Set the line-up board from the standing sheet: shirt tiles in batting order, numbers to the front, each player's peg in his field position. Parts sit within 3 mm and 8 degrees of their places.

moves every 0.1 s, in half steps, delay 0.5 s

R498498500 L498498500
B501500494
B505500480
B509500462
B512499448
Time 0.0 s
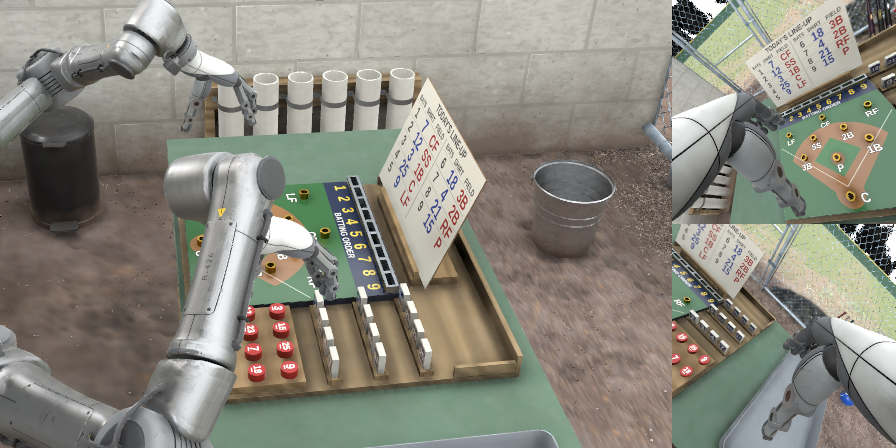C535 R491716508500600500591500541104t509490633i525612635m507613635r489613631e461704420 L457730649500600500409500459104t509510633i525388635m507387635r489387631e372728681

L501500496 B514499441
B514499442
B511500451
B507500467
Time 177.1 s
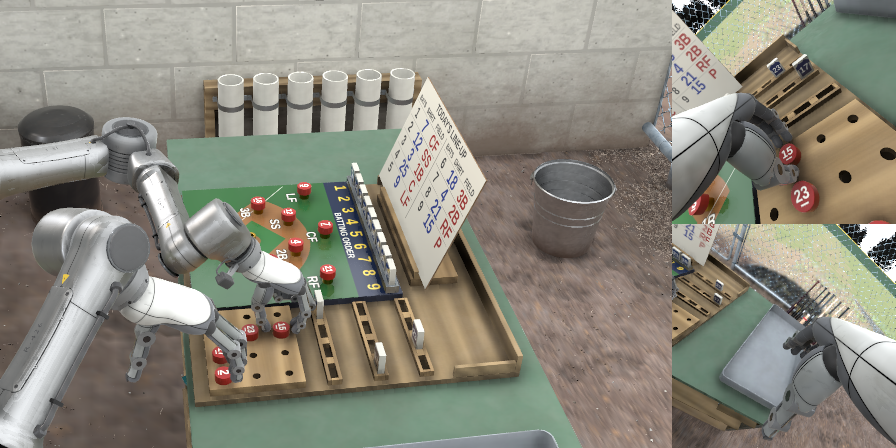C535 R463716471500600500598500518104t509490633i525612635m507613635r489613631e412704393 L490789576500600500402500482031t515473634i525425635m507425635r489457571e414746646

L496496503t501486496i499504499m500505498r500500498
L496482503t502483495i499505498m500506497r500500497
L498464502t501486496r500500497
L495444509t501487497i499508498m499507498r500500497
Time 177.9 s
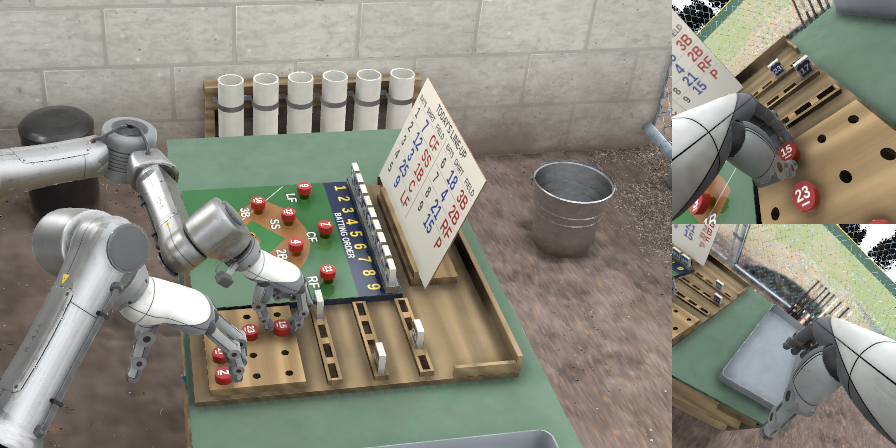C535 R463716471500600500598500518104t509490633i525612635m507613635r489613631e412704393 L490786576500600500402500482023t516468633i526428635m507430635r489457568e414744646

L473496605499500506500t501486496r500499497
L472500607499500506500t501484496i499508498m500507497
L471500605499500506500t501482495i499509498m500508497r500499498
L473498603499500506500t501480494i498510497m499509496e432478547
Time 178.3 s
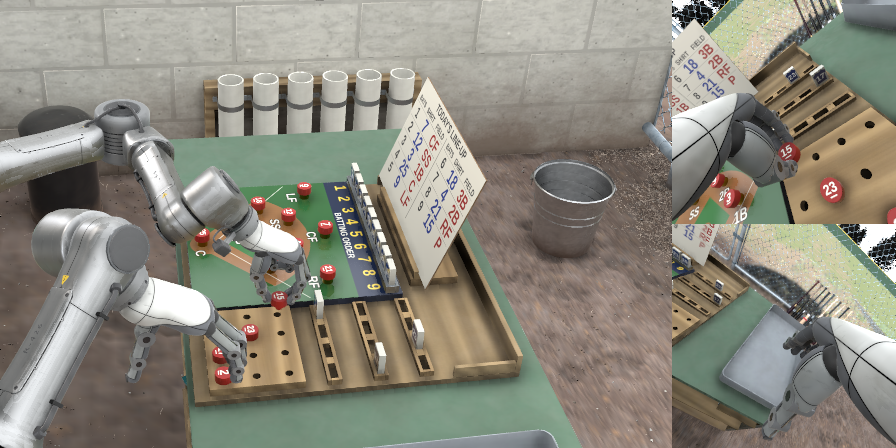C535 R463716471500600500598500518104t509490633i525612635m507613635r489613631e412704393 L487775587499600500402499482022t515468634i526429635m507430635r489456564e408736653

L473498603t501480494r500498499
L475500601499500504500t501481494
L476500595499500506500t501481494
L478500584499500506500t501481494
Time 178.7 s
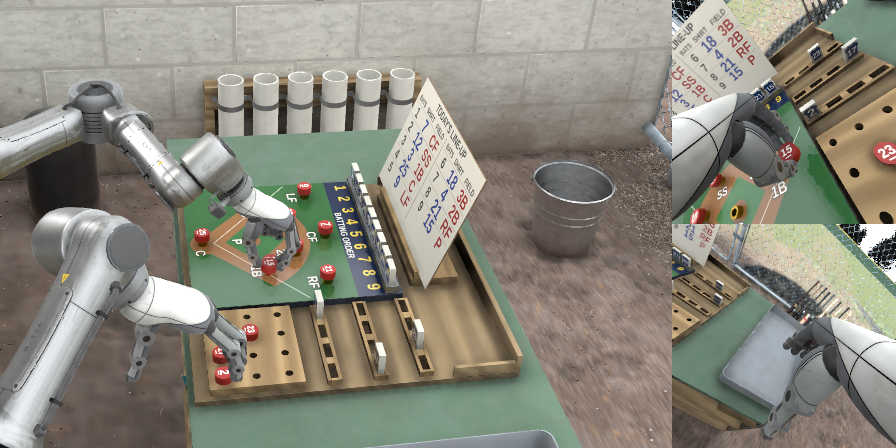C535 R463716471500600500598500518104t509490633i525612635m507613635r489613631e412704393 L482775609494600499402494482022t516468634i526429635m507430635r489455561e393734665

L481500572501500504500t501481494
L484504555501500504500t501481494
L488504542501500504500t501481494
L494508525501500504500t501481494
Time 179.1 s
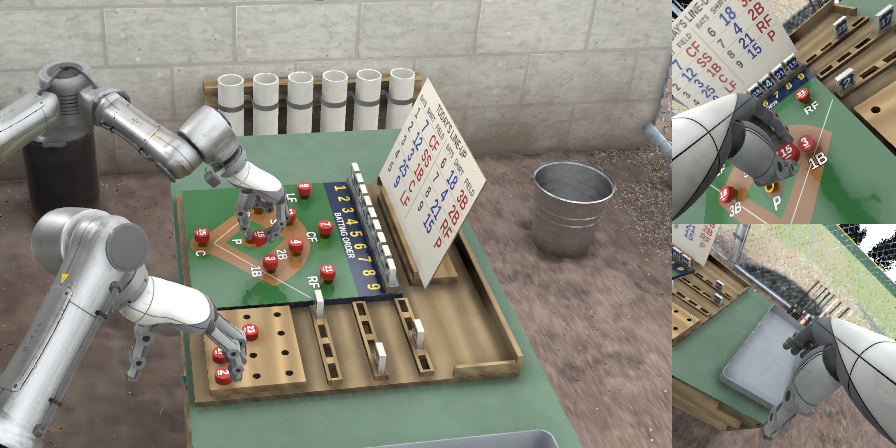C535 R463716471500600500598500518104t509490633i525612635m507613635r489613631e412704393 L476775630491600498402491482022t516468634i525429635m506431635r489453560e379729673

L496508513t500487496i499507498m501506498
Lt500487496
Lt500487496
L498498498t500486496m500506498
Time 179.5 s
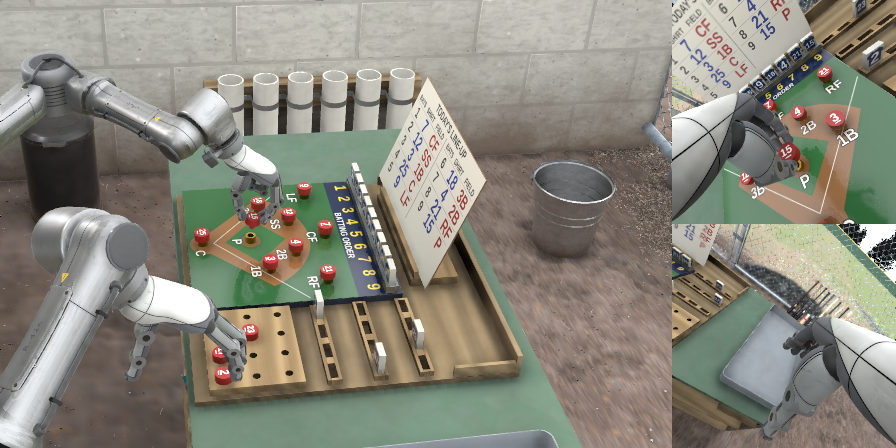C535 R463716471500600500598500518104t509490633i525612635m507613635r489613631e412704394 L473776643488599498402487483022t516468634i525429635m506431635r489453560e372728676

Lt500486496
Lt500486496
Lt500486496
L498498498t500486496
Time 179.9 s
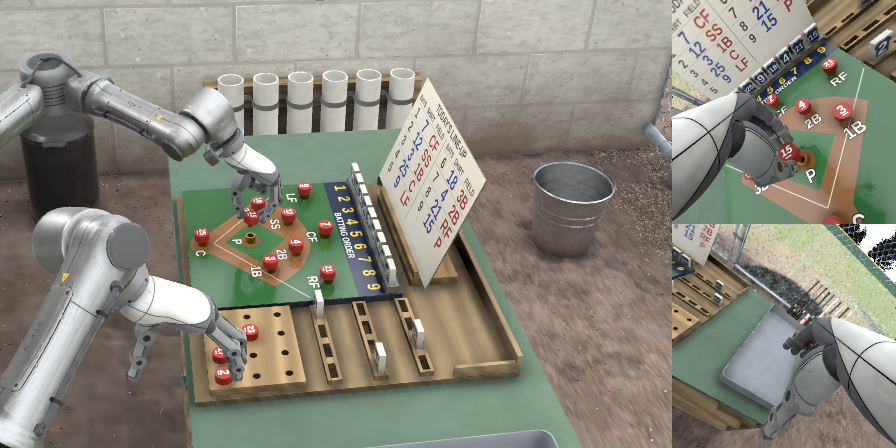C535 R463716471500600500598500518104t509490633i525612635m507613635r489613631e412704394 L473778644486599498402486482022t515469634i525429635m507430635r489453560e372728676

L497498496t500486496
Lt500486496
Lt500486496
Lt500486496
Lt500486496
L498506500498500500500t500486496
L496520501498500498500t499486496
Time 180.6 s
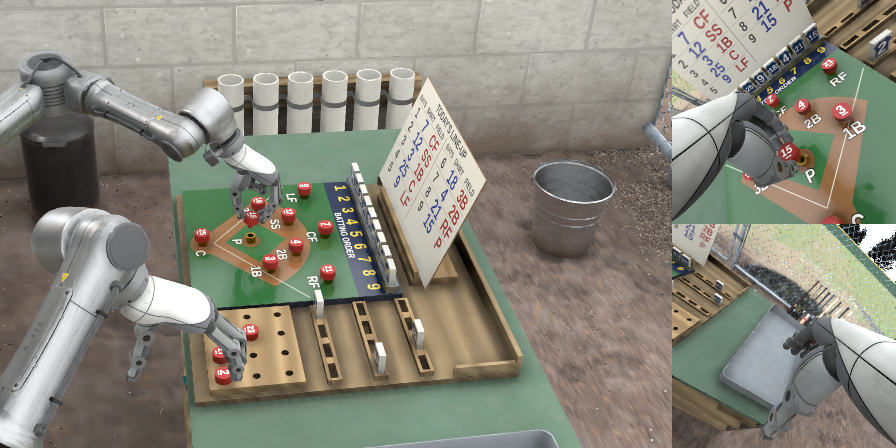C535 R463716471500600500598500518104t509490633i525612635m507613635r489613631e412704394 L473778644486599498402486483022t515468634i525429635m507430635r489453560e372728676

L496524501498500498500t499487496
L498518500t499487496
L498510500500500498500t499487496
L498506498501500496500t499486497
L496504499502500490500t499486497
L494506499502500486500t499486497
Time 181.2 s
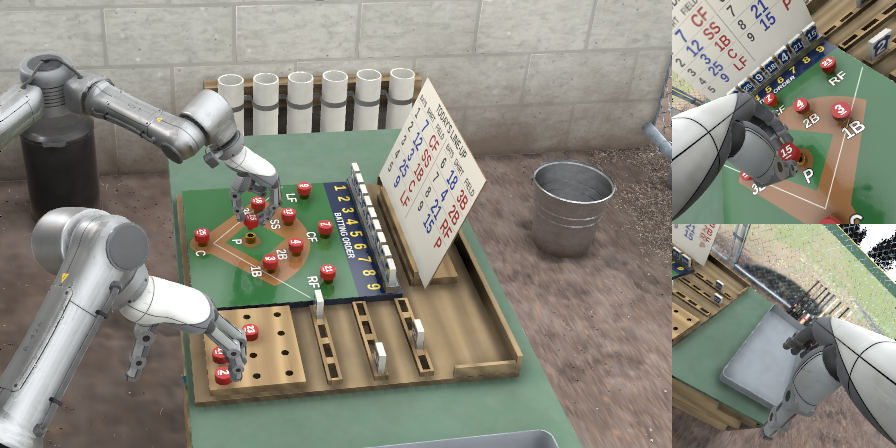C535 R463716471500600500598500518104t509490633i525612635m507613635r489613631e412704394 L472781644487599497402486483022t515468634i525429635m507430635r489453560e371730676

L492510499502500484500t499486496
L492512499502500486500t499486496
L494510499502500490500t499486496e487504506
L496504499t499486496
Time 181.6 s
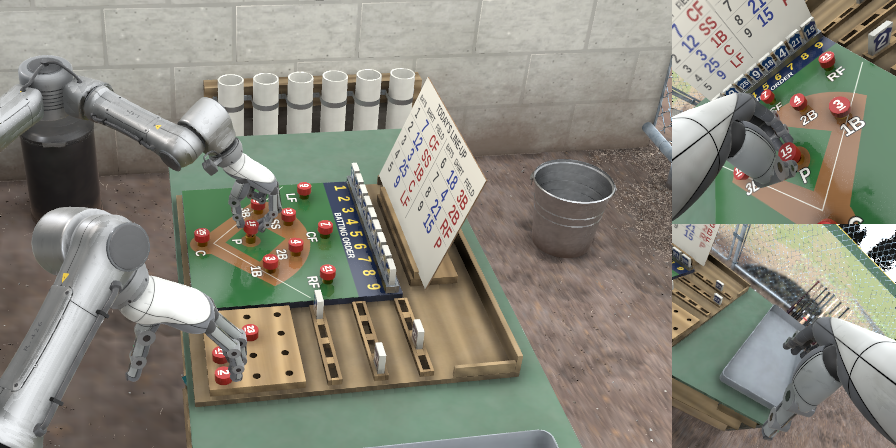C535 R463716471500600500598500518104t509490633i525612635m507613635r489613631e412704394 L473783644489599497402489483023t515469634i525429635m507430635r489453560e370731677

Lt499486496
L498500498t499486496
Lt499486496
Lt499493498i500503499m500503499
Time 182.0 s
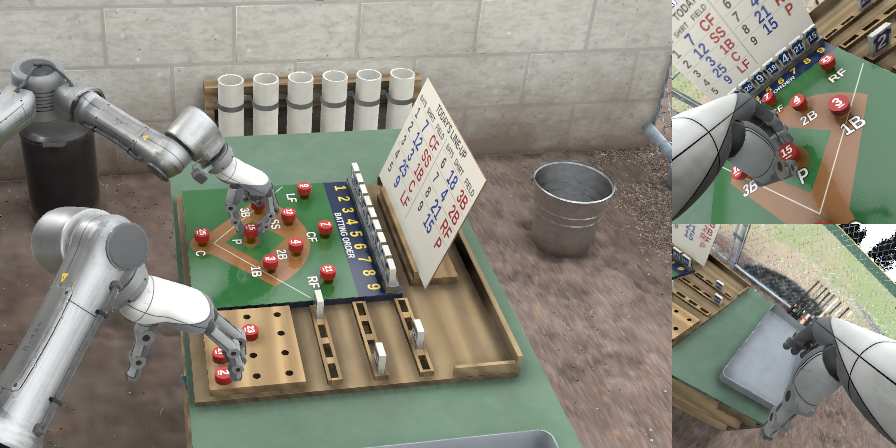C535 R463716471500600500598500518104t509490633i525612635m507613635r489613631e412704393 L472786644500600499402500483022t515468634i525429635m507430635r489453560e365732678

L498500498t500501500i500501500m500501500
Li500499500m500499500
hold
L498498498t500501500i500499500m500499500
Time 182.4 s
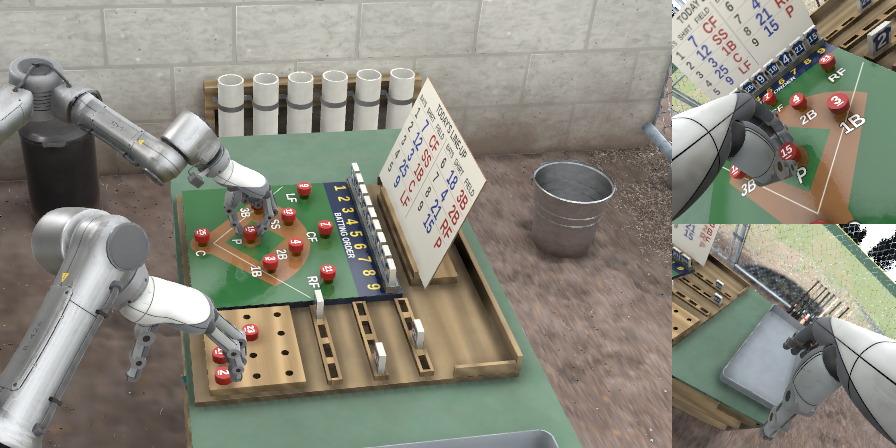C535 R463716471500600500598500518104t509490633i525612635m507613635r489613631e412703393 L472786644501600499402501482022t515468634i525429635m507430635r489453560e365732678

Li500499500m500499500
Lt499504500i500495500m500495500
L498498500i500496500
Li500498500r500501502
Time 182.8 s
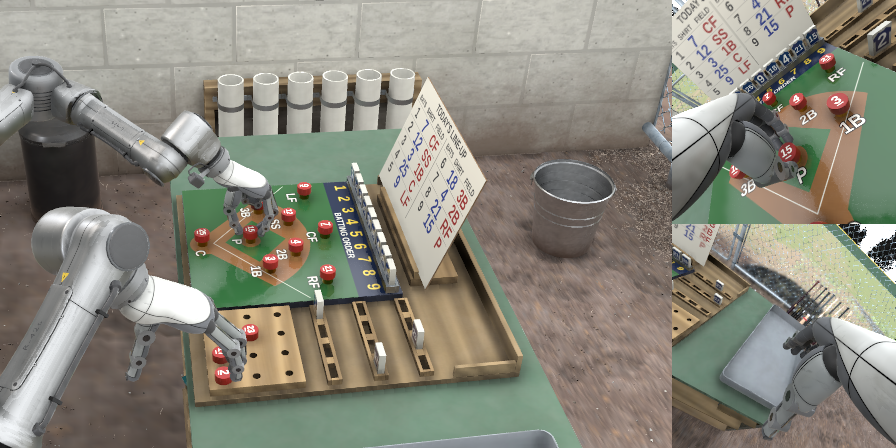C535 R463716471500600500598500518104t509490633i525612635m507613635r489613631e412703393 L472786644501600499402501482026t515470634i526428635m507429635r489453560e365732678

Li500501500r500502505
L498496500t500502500i499500500m500499500r500501506
L498486498t499505500i500496500m500496500r500501506
L498472498t499508500i500492500m500493500r500501505
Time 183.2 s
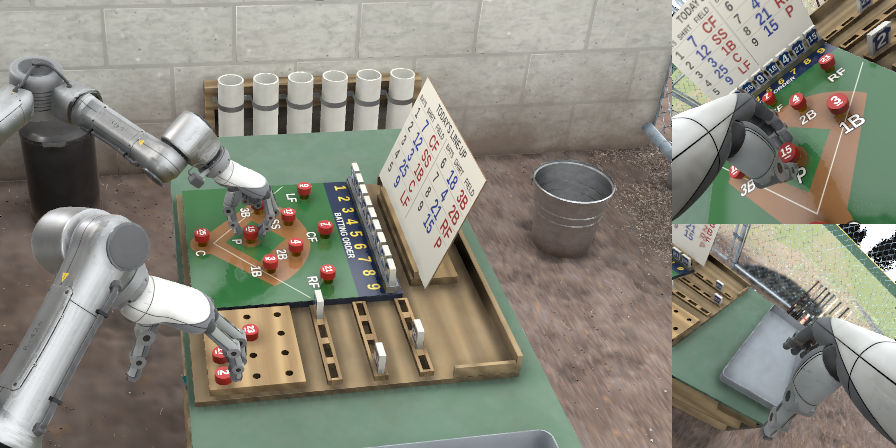C535 R463716471500600500598500518104t509490633i525612635m507613635r489613631e412703393 L472786644501600499402501483033t515473634i526424635m507425635r489453560e365732678

L496450501t498510500i500490500m500490500r500502504
L493432505t499508500i500492500m500492500
L478420517
L462414530r500500501
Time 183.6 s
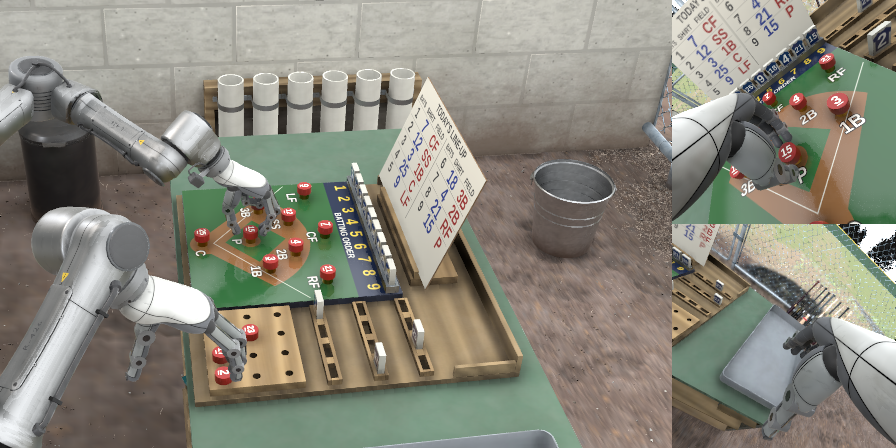C535 R463716471500600500598500518104t509490633i525612635m507613635r489613631e412703393 L472785644501600499402501483037t514476634i525423635m507422635r489455567e365732678

L444422547
L432436557
L425450564
L425456564
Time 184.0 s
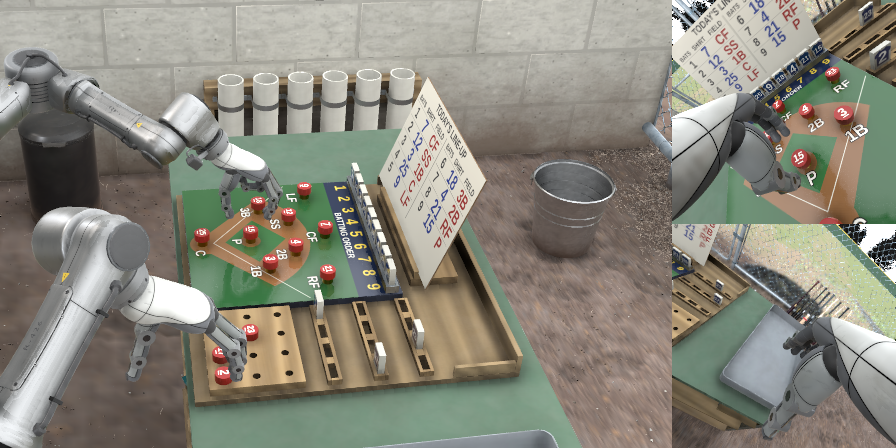C535 R463716471500600500598500518104t509490633i525612635m507613635r489613631e412703393 L470773645501600499402501482058t513486634i526412635m507412635r489457571e362725679

L425460564
L428464559
L437468552
L446472545
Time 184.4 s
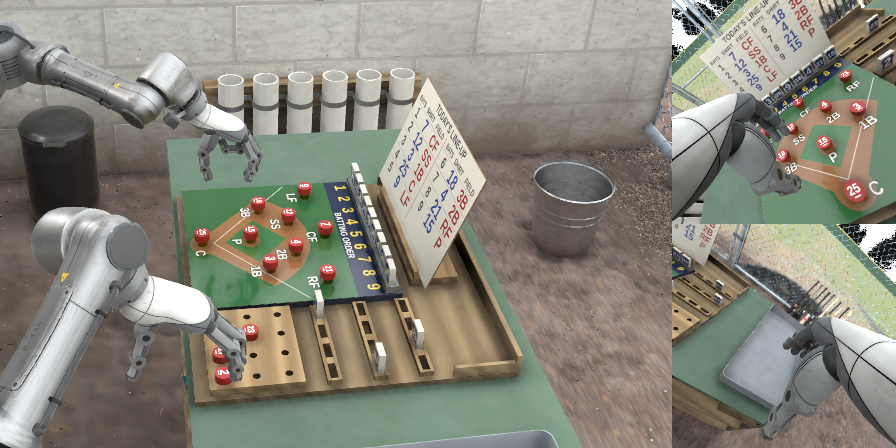C535 R463716471500600500598500518104t509490633i525612635m507613635r489613631e412703393 L457759657501600499402501483059t512487634i526412635m507412635r489457571e345713679

L457478537
L466482527e472490490
L476488518
L485490510
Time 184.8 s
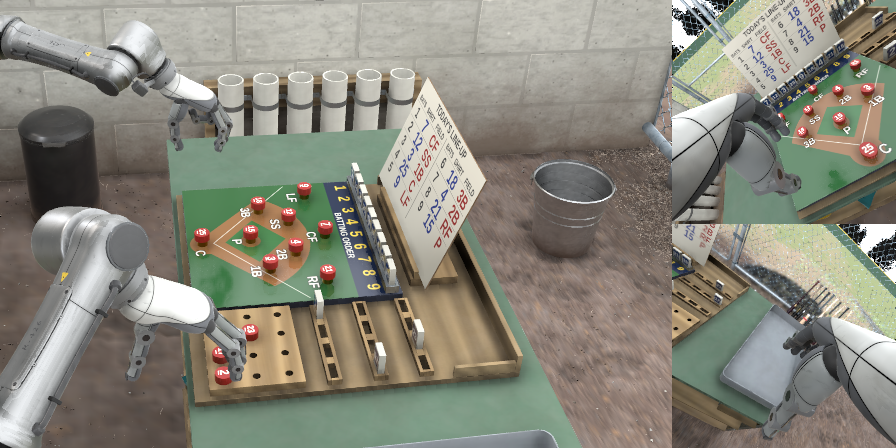C535 R463716471500600500598500518104t509490633i525612635m507613635r489613631e412703393 L442751669501600499402501483059t512487634i526412635m507412635r489457571e327702676

hold
L496498501
hold
hold
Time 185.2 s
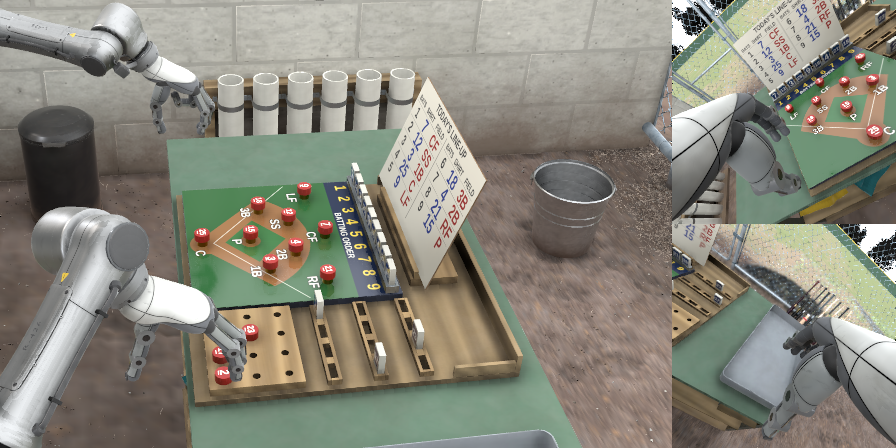C535 R463716471500600500598500518104t509490633i525612635m507613635r489613631e412704394 L435748676501600499402501483059t512487634i526412635m507412635r489457571e320698673

hold
hold
hold
hold
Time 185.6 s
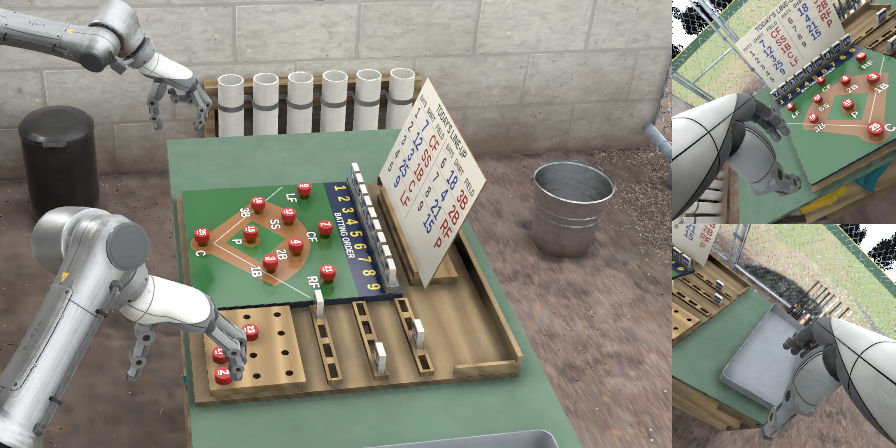C535 R463716471500600500598500518104t509490633i525612635m507613635r489613631e412704394 L434747677501600499402501483059t512487634i526412635m507412635r489457571e319698672

hold
hold
hold
hold
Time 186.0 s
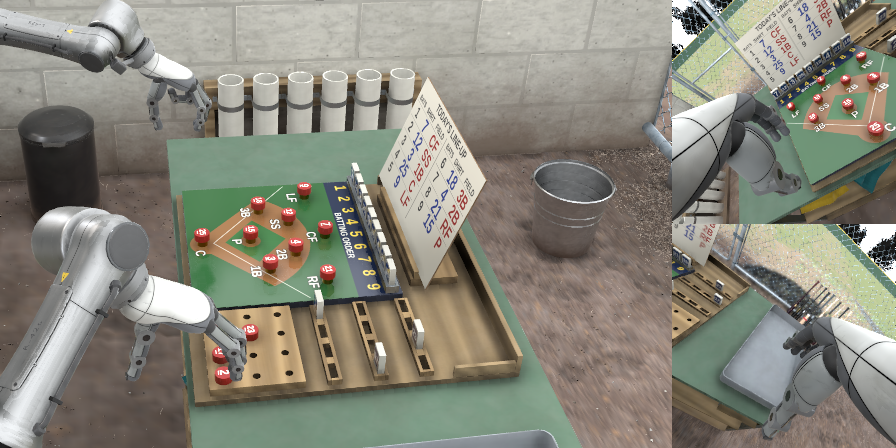C535 R463716471500600500598500518104t509490633i525612635m507613635r489613631e412704394 L434747677501600499402501482059t512487634i526412635m507412635r489457571e319698672

hold
hold
hold
hold
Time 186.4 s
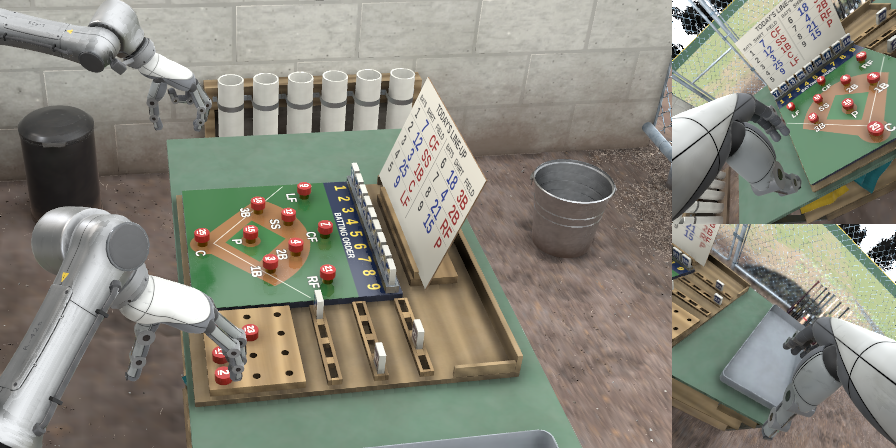C535 R463716471500600500598500518104t509490633i525612635m507613635r489613631e412704394 L434747677501600499402501482059t512487634i526412635m507412635r489457571e319698672

done
